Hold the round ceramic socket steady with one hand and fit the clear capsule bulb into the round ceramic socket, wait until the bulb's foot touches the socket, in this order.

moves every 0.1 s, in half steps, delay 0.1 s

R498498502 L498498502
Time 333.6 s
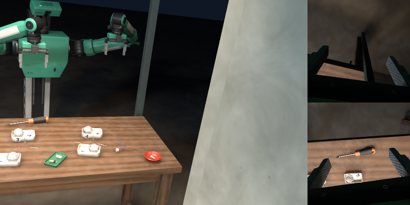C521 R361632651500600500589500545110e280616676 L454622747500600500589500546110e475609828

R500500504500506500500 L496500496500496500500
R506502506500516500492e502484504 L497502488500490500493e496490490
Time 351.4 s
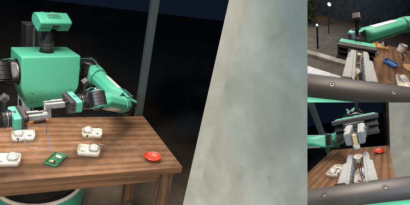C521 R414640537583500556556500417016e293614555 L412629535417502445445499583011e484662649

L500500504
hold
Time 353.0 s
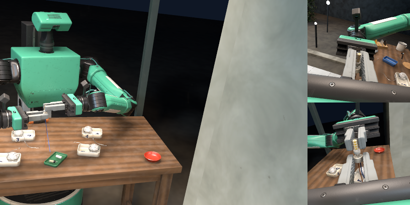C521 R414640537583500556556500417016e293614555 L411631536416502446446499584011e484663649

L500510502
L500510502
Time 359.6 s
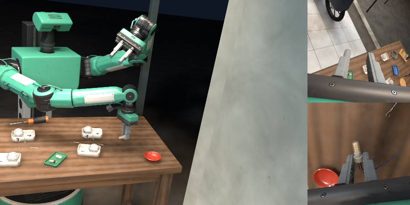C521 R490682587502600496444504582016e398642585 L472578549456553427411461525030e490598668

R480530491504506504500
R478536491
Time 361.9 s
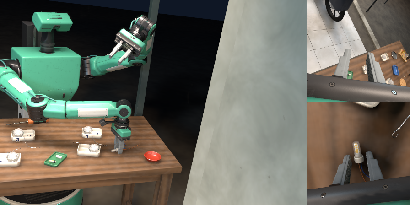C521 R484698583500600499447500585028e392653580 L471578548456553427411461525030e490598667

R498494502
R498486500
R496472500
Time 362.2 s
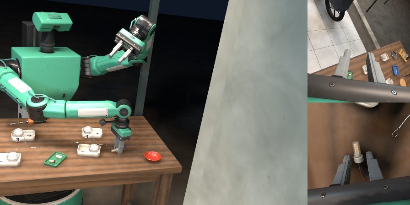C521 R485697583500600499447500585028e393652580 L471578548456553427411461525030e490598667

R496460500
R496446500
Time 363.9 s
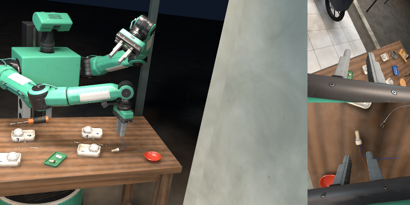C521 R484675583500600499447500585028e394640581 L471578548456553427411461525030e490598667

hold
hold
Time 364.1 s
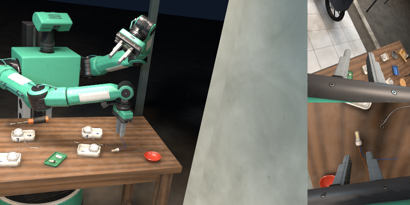C521 R484675583500600499447500585028e394640581 L471578548456553427411461525030e490598667

hold
hold
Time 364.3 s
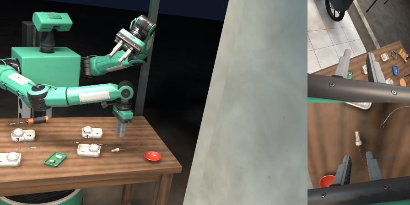C521 R484675583500600499447500585028e394640581 L471578548456553427411461525030e490598667

hold
hold
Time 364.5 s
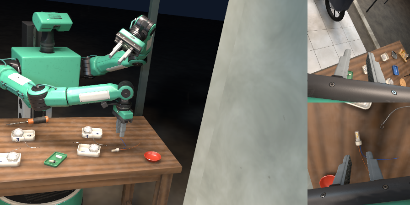C521 R484675583500600499447500585028e394640581 L471578548456553427411461525030e490598667

hold
hold
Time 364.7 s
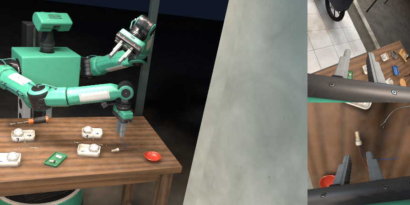C521 R484675583500600499447500585028e394640581 L471578548456553427411461525030e490598667

hold
hold
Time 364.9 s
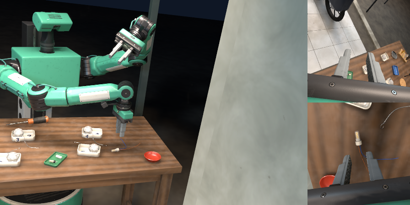C521 R484675583500600499447500585028e394640581 L471578548456553427411461525030e490598667

hold
hold
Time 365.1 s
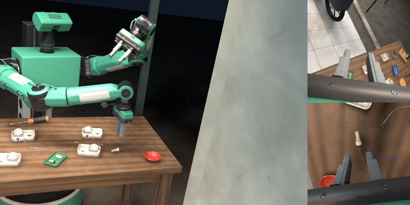C521 R484675583500600499447500585028e394640581 L471578548456553427411461525030e490598667

hold
hold
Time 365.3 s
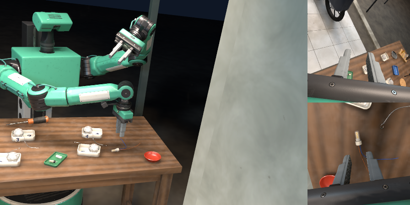C521 R484675583500600499447500585028e394640581 L471578548456553427411461525030e490598667

done
